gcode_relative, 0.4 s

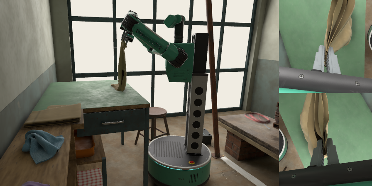R 530 -209 1189, 27 63 -72, 92 4 38, 8. L 517 -76 1234, 38 0 -93, -92 -3 -38, 6. Base. Camera 203 1714 1225, 9 -97 -25, -100 -10 1

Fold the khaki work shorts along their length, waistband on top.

T1 G91 G1 X-22.7 Y11.0 Z-22.7 A-2.2 B1.1 C1.5 S5.5
T2 G91 G1 X-27.6 Y11.6 Z-28.2 A-2.6 B0.9 C1.9 S3.5
